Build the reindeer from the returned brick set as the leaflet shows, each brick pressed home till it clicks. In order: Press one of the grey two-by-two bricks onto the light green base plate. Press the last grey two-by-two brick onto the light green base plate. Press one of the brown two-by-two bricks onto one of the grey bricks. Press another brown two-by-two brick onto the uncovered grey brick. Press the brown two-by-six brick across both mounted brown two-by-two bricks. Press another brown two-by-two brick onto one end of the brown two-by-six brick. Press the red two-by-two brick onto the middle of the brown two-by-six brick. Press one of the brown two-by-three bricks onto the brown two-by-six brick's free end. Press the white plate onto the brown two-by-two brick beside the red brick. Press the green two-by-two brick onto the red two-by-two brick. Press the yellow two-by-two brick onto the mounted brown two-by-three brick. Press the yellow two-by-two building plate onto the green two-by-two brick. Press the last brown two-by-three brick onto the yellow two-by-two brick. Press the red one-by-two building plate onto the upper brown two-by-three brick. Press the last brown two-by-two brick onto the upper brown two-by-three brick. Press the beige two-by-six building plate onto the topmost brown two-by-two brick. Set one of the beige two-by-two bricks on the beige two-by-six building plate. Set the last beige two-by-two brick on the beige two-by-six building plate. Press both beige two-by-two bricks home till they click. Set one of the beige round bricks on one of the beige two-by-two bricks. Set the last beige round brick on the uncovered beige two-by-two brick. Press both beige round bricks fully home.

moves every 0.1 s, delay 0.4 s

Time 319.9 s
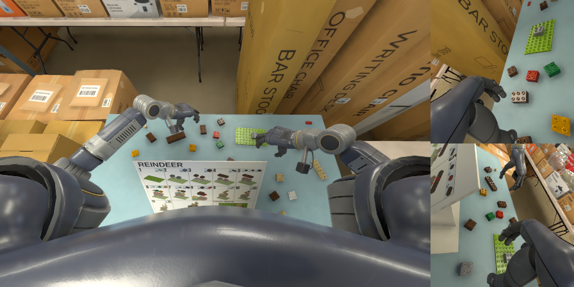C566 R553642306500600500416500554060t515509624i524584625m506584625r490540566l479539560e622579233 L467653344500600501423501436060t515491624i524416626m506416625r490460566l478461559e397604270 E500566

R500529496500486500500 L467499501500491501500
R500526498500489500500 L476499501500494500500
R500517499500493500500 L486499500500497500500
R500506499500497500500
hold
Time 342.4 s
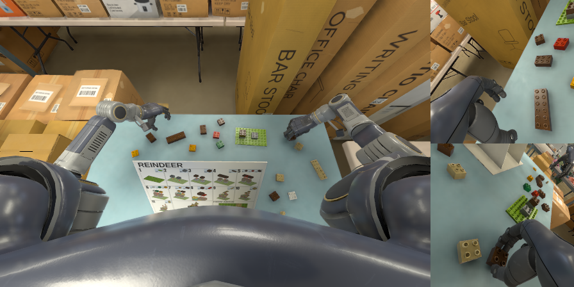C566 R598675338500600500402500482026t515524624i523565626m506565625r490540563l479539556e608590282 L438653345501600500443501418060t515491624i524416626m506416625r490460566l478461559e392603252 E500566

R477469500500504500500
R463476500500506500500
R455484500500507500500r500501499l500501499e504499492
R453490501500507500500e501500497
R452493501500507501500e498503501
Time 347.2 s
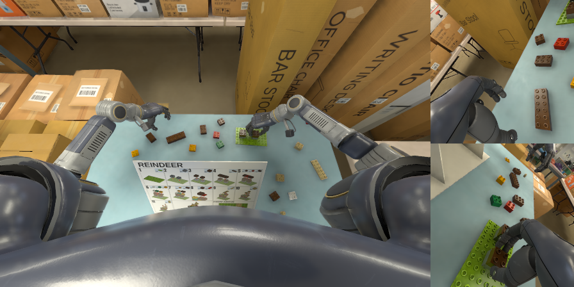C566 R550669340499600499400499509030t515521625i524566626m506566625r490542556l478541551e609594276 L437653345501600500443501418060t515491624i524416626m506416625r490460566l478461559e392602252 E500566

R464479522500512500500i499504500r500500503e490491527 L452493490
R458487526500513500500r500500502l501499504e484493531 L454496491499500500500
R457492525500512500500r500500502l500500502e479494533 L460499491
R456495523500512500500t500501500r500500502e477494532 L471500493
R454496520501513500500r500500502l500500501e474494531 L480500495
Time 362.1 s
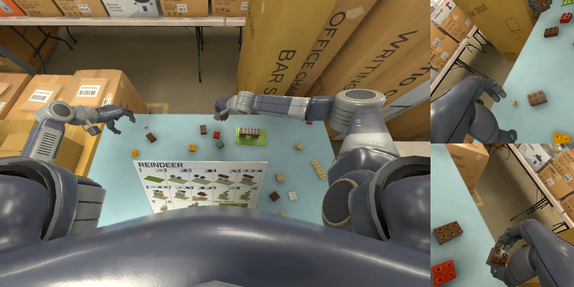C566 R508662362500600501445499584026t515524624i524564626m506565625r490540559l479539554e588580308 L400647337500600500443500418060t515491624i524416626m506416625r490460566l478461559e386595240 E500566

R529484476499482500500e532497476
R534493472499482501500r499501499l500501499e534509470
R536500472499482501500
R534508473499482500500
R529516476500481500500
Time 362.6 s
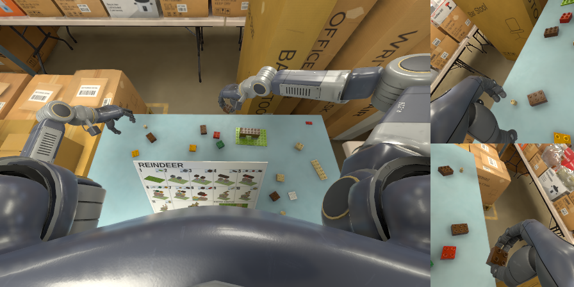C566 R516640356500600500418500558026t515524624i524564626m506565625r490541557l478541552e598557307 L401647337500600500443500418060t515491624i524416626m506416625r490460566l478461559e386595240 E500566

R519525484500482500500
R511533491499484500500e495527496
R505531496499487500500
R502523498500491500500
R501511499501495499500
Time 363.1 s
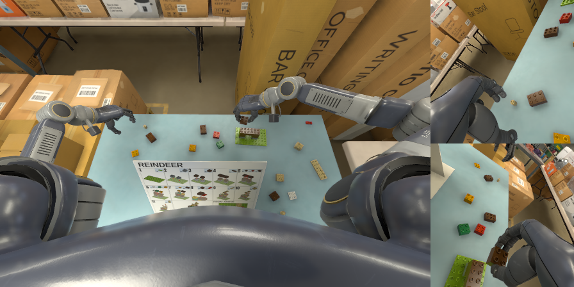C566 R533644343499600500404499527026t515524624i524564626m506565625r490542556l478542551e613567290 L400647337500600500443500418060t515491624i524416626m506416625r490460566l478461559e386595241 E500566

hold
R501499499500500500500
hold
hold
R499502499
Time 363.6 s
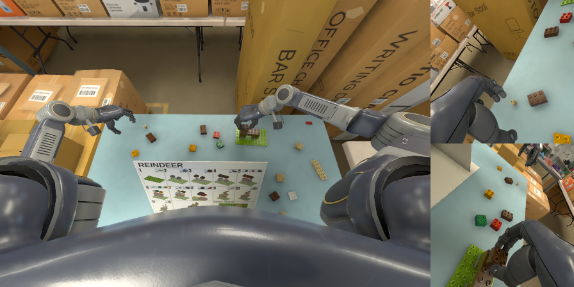C566 R535656341500600499400500509026t515524624i524564626m506565625r490542556l478542551e610578289 L400647337500600500443500418060t515491624i524416626m506416625r490460566l478461559e386595240 E500566

R498504499499501501500
R499504499
R500503500
R500503499
R500502499
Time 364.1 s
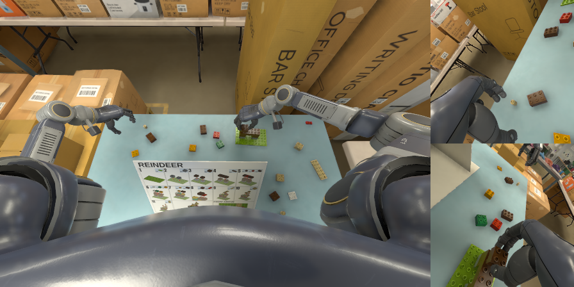C566 R534657341499600499400499510026t515524624i524564626m506565625r490542556l478542551e610578289 L400647337500600500443500418060t515491624i524416626m506416625r490460566l478461559e386595241 E500566

R501502499
R501502499
hold
R501502499
hold
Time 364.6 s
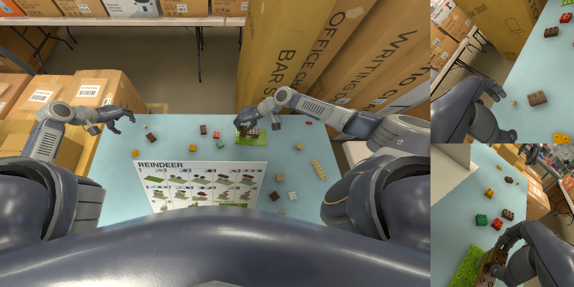C566 R534659341498600498401499510026t515524624i524564626m506565625r490542556l478542551e609580289 L400647337500600500443500418060t515491624i524416626m506416625r490460566l478461559e386595241 E500566

hold
R501500499
R502498499500499501500
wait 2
R500500499
R500501499
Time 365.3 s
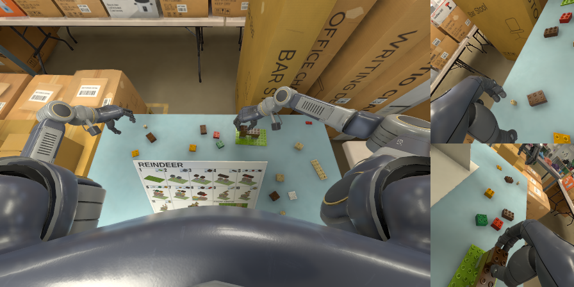C566 R534659341499600498401499511026t515524624i524564626m506565625r490542556l478542551e609580289 L400647337500600500443500418060t515491624i524416626m506416625r490460566l478461559e386595241 E500566

R500502499
R501502499t505533488i497481493r500501499
R501502499
hold
hold
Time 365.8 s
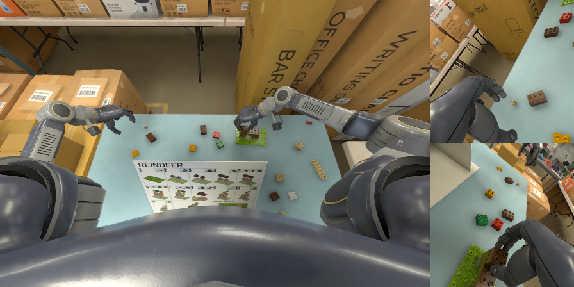C566 R534659341498600498400498510026t515524624i524564626m506565625r490542556l478542551e609581289 L400647337500600500443500418060t515491624i524416626m506416625r490460566l478461559e386595241 E500566

R501504498
R501506498
R501507498
R501507498
R501508497
R501509497
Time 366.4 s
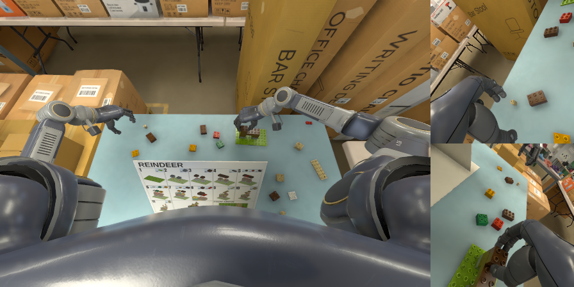C566 R534659341498600498400498510026t516524624i525564626m506565625r490543556l478542551e609581289 L400647337500600500443500418060t515491624i524416626m506416625r490460566l478461559e386595241 E500566

Rt503533488i496482493
hold
R502508498
R502506498e499501501
hold
R501506499
hold
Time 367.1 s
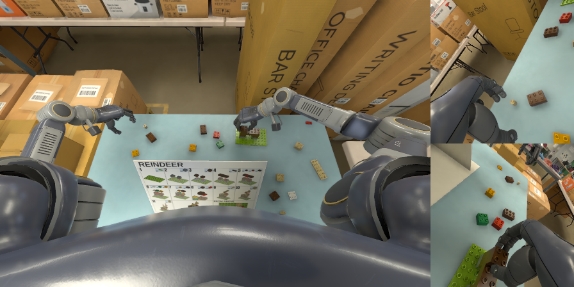C566 R534660342498600498401498510026t515524624i523564626m506565625r490543556l478542551e609582289 L400647338500600500443500418060t515491624i524416626m506416625r490460566l478461559e386595241 E500566

hold
R501503499500500500500t502525493i499487496m500488496
R500500500t501509498i500495499m500496499
Rt500499500i500501500m500501500
R501499499500500500500t500498500i499502500m499502500
R501491498t500497500i499503500m500503500
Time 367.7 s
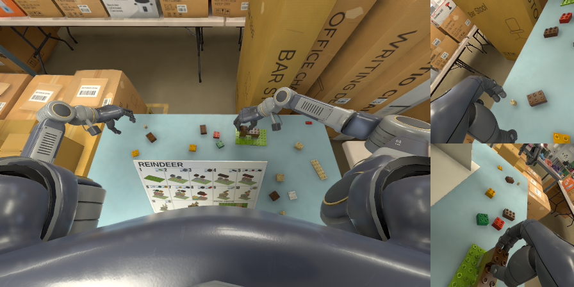C566 R534660342498600498400498510026t515524624i523564626m506565625r490543556l478542551e609581290 L400647338500600500443500418060t515491624i524416626m506416625r490460566l478461559e386595241 E500566

R499483498t500497500i499504500m500504500
R489479499t500490500i500513500m500512500r500498504l501498503
R478481499501501500500t500488500i501517500m500516500r500499503l500499503e495486514
R465493499501502499500t500491500r500498507l500499504e486490522
R456506499r500499504l500499502e476498527
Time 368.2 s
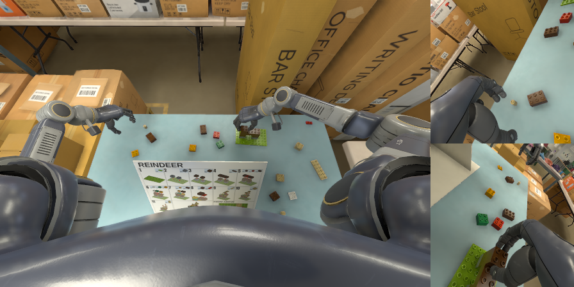C566 R534658341498600498400499510031t515521624i523567626m506567626r490543556l478542551e609580289 L400647337500600500443500418060t515491624i524416626m506416625r490460566l478461559e386595241 E500566

R453514499501501500500l501498504
R456518499501502499500r500500502
R464522499r500500502l501499503
R474526499501501500500r500500502
R486524499r500500502l500500502e483513505
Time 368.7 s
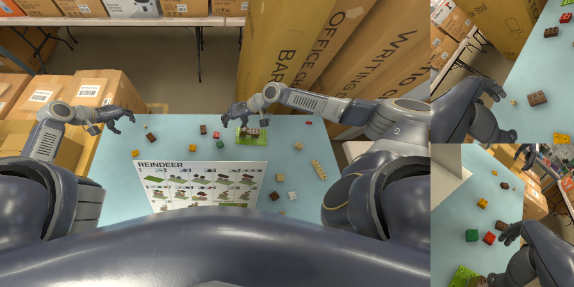C566 R519653341499600499401499511060t515509624i524584626m506584626r490540562l478540555e603575298 L400647337500600500443500418060t515491624i524416626m506416625r490460566l478461559e386595241 E500566

R496518498501501500500r500500502
R500510499
hold
hold
hold
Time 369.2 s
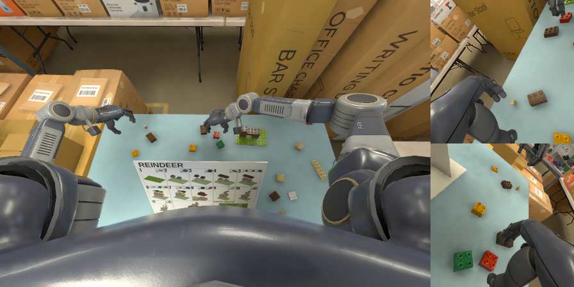C566 R502665341501600499401501514061t515509624i524585626m506584625r490540565l479539559e589581306 L401647337500600500443500418060t515491624i524416626m506416625r490460566l478461559e386595240 E500566

R501507500t500505500i500497500m500495500
R502515500501500501500
R502517499t500505500i500496500m500495500
R501514499t500504500i500496500m500495500
R500507499t500504500i500496500m500495500
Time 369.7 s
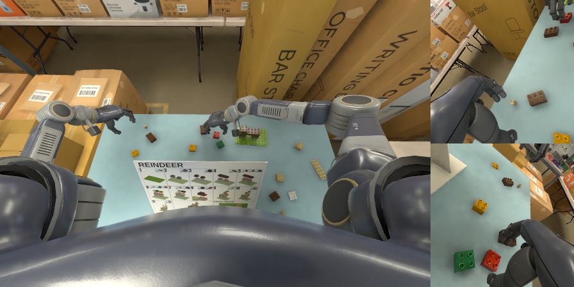C566 R502668341501600500401501514061t515509624i524585626m506584625r490540566l478539560e588583306 L400647337500600500443500418060t515491624i524416626m506416625r490460566l478461559e386595241 E500566

Rt500504500i500495500m500495500
Rt500504500i500494500m500495500
Rt500504500i500494500m500495500
Rt500504500i500493500m500495500
Rt500504500i500493500m500495500
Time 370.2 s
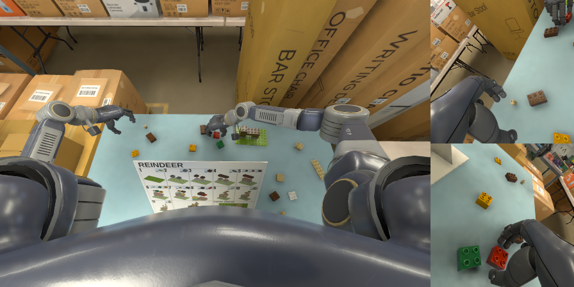C566 R502675341500600501401500514046t515516624i524579626m506576626r490540566l478539560e586589304 L400647337500600500443500418060t515491624i524416626m506416625r490460566l478461559e386595240 E500566

R501500499t500504500i500493500m500494500
Rt500504500i500493500m500494500
Rt499500500i500493500m500497500
Rt500507498i500496498m500497498l501500499
Rt502521494i499491496m500492496r500500497l501501498
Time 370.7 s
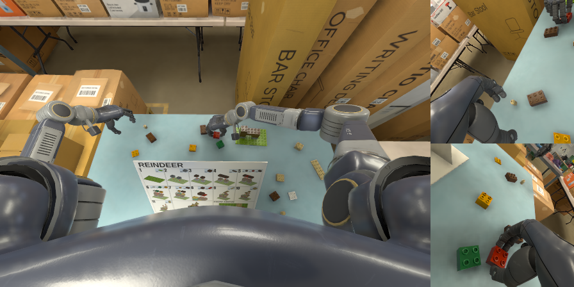C566 R502675342500600501401500514032t515522624i524568626m506568626r490540566l478539560e586589304 L400647337500600500443500418060t515491624i524416626m506416625r490460566l478461559e386595240 E500566

Rt504533489i498487495m500487494l501500497
Rt504533489i497485495m499486494r500500497l501500497
R501499499i497484495m499485494r500500497l501500497
R501497499r500500497
R501490499r500500497l500500498
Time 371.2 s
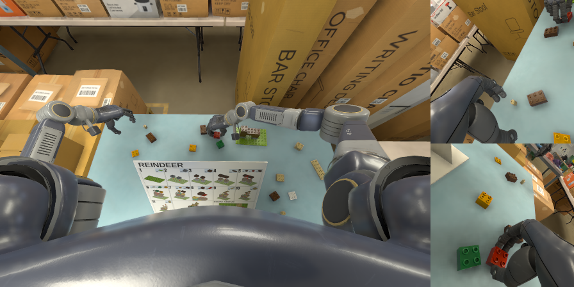C566 R502675342500600501401500514027t515523624i524565625m506565625r490540565l479539558e586589304 L400647337500600500443500418060t515491624i524416626m506416625r490460566l478461559e386595241 E500566

R501481500500501500500i498483494r500500497l500500498e505485506
R501471500500505500500e508474509
R501465500500510500500r500501497l500501498e510466510
R502463501500514500500e508461511
R504464503500517500500e506458510
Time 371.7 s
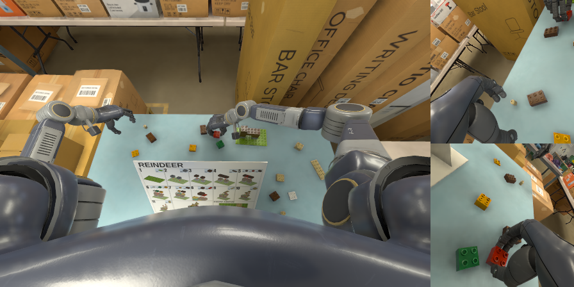C566 R502674342500600501401500514026t515524624i523565625m506565625r490540561l479539555e587588304 L400647337500600500443500418060t515491624i524416626m506416625r490460566l478461559e386595240 E500566

R505465506500518500500r500501499l500501499
R507467509499518501500
R511471515499518501500
R514476520500518500500r499501499l500501499
R518485525500518500500e504492498
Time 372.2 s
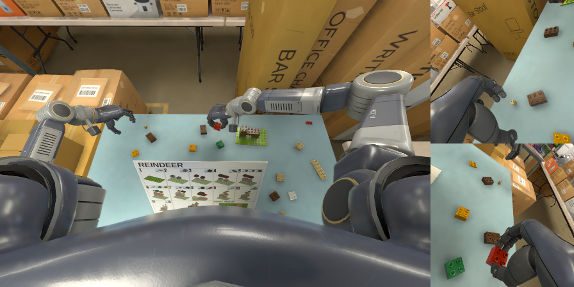C566 R503655343500600501406500534026t515524624i524565625m506565625r490541557l479540552e592568310 L400647337500600500443500418060t515491624i524416626m506416625r490460566l478461559e386595240 E500566

R520492527500518500500e503498498
R523495526500518500500e505503496
R527497523500518500500e506504495
R531498514500518499500e510503492
R534499503501517499500e517504486
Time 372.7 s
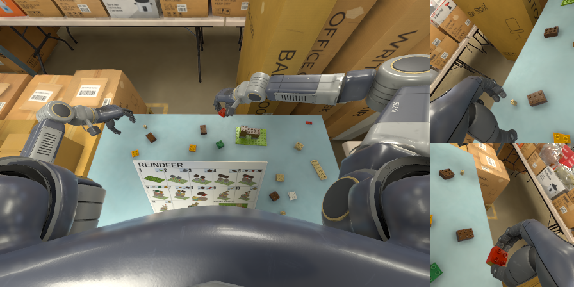C566 R510641355500600501425500567026t515524624i524565625m506565625r490542556l478542551e596559309 L400647337500600500443500418060t515491624i524416626m506416625r490460566l478461559e386595241 E500566

R533501490501517500500
R530502480500518500500
R525503474500518500500
R522504471500517500500
R520507470500517499500e512516480
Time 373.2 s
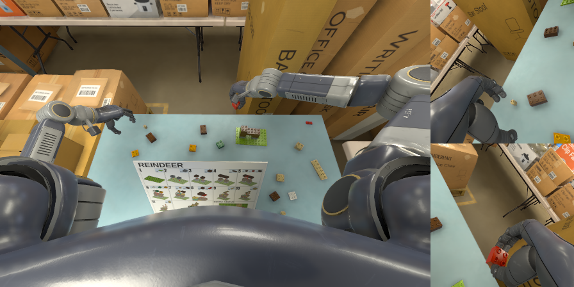C566 R526640362501600501452500588026t515524624i524565625m506565625r490542556l478542551e602560303 L400647337500600500443500418060t515491624i524416626m506416625r490460566l478461559e386595240 E500566

R518510471500517499500e508518482
R514516476500517500500e503524484
R510521482499515500500e498524489
R506520489499512500500e495520495
R503516495500509499500
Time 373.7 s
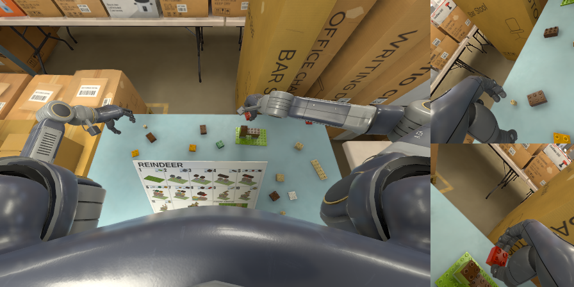C566 R539643348501600501484499599026t515524624i524565625m506565625r490542556l478542551e612569291 L400647337500600500443500418060t515491624i524416626m506416625r490460566l478461559e386595241 E500566

R501509498
R500503499500501500500
hold
hold
R501501499500499501500
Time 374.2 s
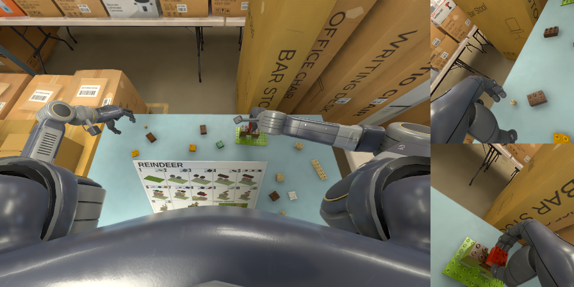C566 R543652341502600500508500600026t515524624i524565625m506565625r490542556l478542551e612581285 L400647337500600500443500418060t515491624i524416626m506416625r490460566l478461559e386595241 E500566

R502503499
R502506499
R500509499
R500509499
R500507499
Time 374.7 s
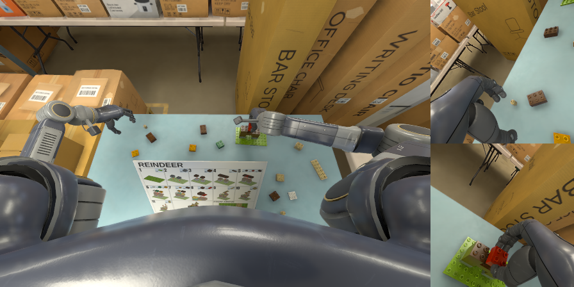C566 R543653341501600500508500600026t515524624i524565625m506565625r490542556l478542551e612582284 L400647337500600500443500418060t515491624i524416626m506416625r490460566l478461559e386595241 E500566

R499504499
R499502499
R499502499
R500502499
R501502499
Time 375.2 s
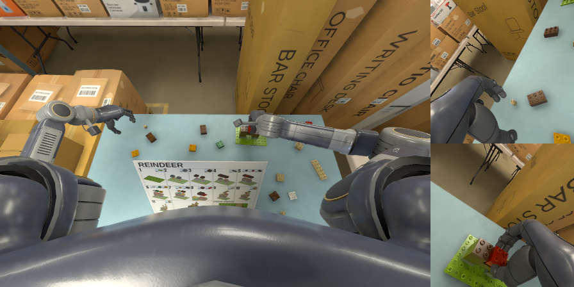C566 R543658341501600500507500600026t515524624i524565625m506565625r490542556l478542551e611584283 L400647337500600500443500418060t515491624i524416626m506416625r490460566l478461559e386595241 E500566

R501502499
hold
hold
R501503499
R501505498t504532488i498484495r500501500
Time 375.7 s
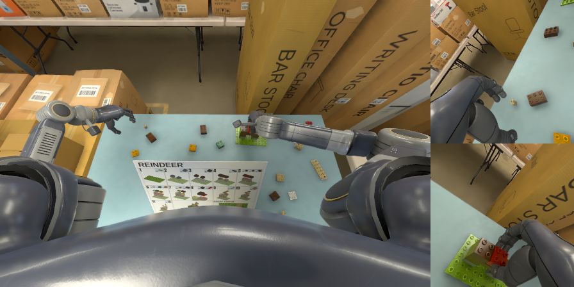C566 R543659341501600500507500600026t515524624i524565625m506565625r490542556l478542551e610585283 L400647337500600500443500418060t515491624i524416626m506416625r490460566l478461559e386595241 E500566

R501506498
R501506498
R501507498
R501508497
R501508497
hold
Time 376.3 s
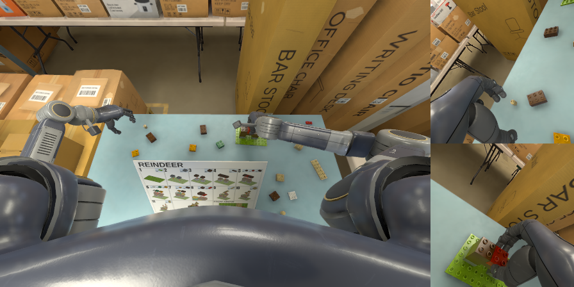C566 R543660341501600500507500600026t515524624i524565625m506565625r490542556l478542551e610586283 L400647337500600500443500418060t515491624i524416626m506416625r490460566l478461559e386595241 E500566

R501506498
R501505498
R501505498
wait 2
R501502498t501517496i499491498m500492497e500497502
R501500499t500499500i500499500m500499500
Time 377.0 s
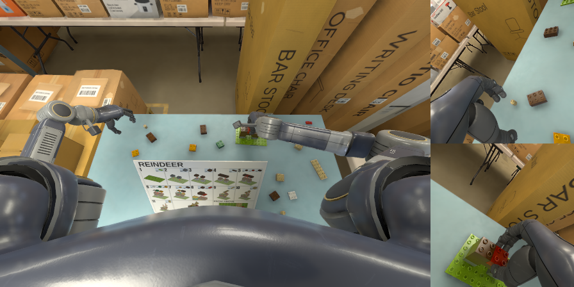C566 R543660342500600501507499600026t515524624i524565625m506565625r490543556l478542551e610586283 L400647338500600500443500418060t515491624i524416626m506416625r490460566l478461559e386595241 E500566

R501500499t500498500i500501500m500501500
R501498498t500498500i500503500m500503500
R500490498t500498500i500504500m500504500
R500479499501498500500t500494500i500509500m500509500r500499502l500499501
R500468499501493500500t500487500i500516500m500516500r500498504l501497503e510476503
R500460499500487500500t500489500m500514500r500499503l500499504e514463504
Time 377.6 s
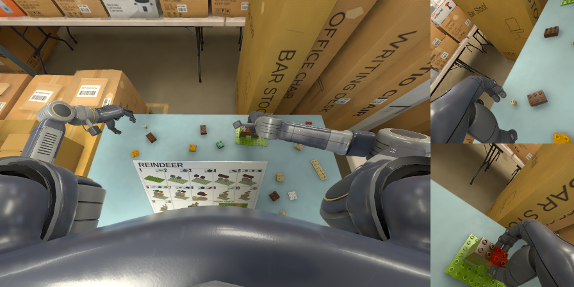C566 R543660341501600500507500600029t515522624i524566626m507566625r490543556l478542551e610585283 L400648337500600500443500418060t515491624i524416626m506416625r490460566l478461559e386595241 E500566

R498456500499483500500i500509499r500499506l501499503e514457503
R496455500499482500500t500498500l501499506e511454502
R492455501500482501500r500499505e507454502
R487457501500482501500r500500502e502454505
R478464503500482500500r500500502e493461512
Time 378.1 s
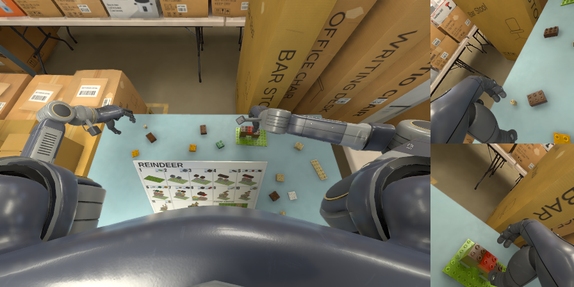C566 R543646341501600501497499600056t515511624i524581626m507581625r490541559l478540553e614575284 L400647337500600500443500418060t515491624i524416626m506416625r490460566l478461559e386595241 E500566

R468473504500482500500e487472520
R461484506499482501500
R458492507500482501500
R456497507500482500500
R456499506500482500500e469499530
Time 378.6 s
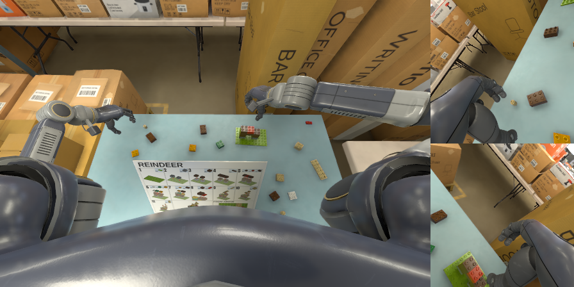C566 R536623343500600501462499593061t515509624i524584625m507584625r490540565l479539559e616550288 L400647337500600500443500418060t515491624i524416626m506416625r490460566l478461559e386595241 E500566

R456500506500482501500e469501527
R457502506500482501500e468507525
R457506505500482500500e468512523
R460512505501481500500e469519520
R469524504501481501500e475526514
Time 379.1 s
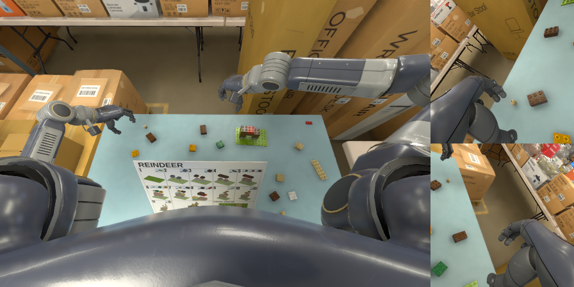C566 R515618346500600500435500576061t515509624i524584625m507584625r490540566l479539559e603546303 L400647337500600500443500418060t515491624i524416626m506416625r490460566l478461559e386595241 E500566

R479536503500482501500
R488542501500482500500
R493543500501482500500
R496545500501482501500e484540497
R497545500501481501500
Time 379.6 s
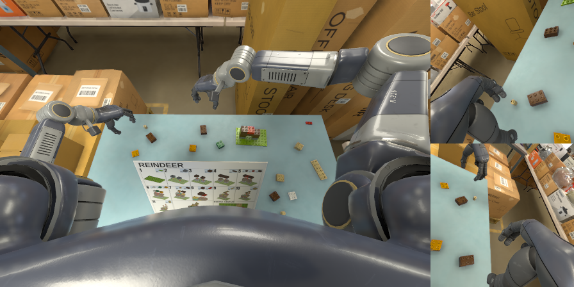C566 R490624350500600500411500545061t515509624i524584625m507584625r490540566l479539559e586554315 L401647337500600500443500418060t515491624i524416626m506416625r490460566l478461559e386595240 E500566

R498542500501482500500
R500539499501484500500
R500536499501485500500
R501533499501486500500e475518497
R501520499501491500500
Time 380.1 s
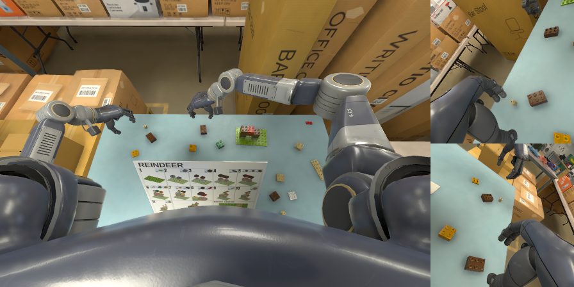C566 R485649351500600499401500512061t515509624i524584625m507584625r490540566l479539559e576577314 L400647337500600500443500418060t515491624i524416626m506416625r490460566l478461559e386595240 E500566

hold
hold
R502499499
R501499499500500500500
hold
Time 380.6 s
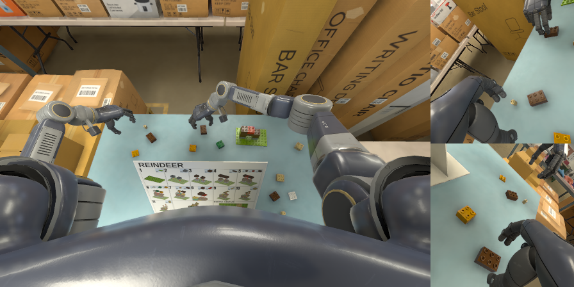C566 R484668350500600500401500486061t515509624i524584625m507584625r490540566l479539559e565589312 L401647337500600500443500418060t515491624i524416626m506416625r490460566l478461559e386595240 E500566

R501504500t500506500i499494500m500495500
R502512501
R501516501i500494500m500495500
R501515500t500504500i500495500m500495500
R501511499t500504500i500496500m500495500
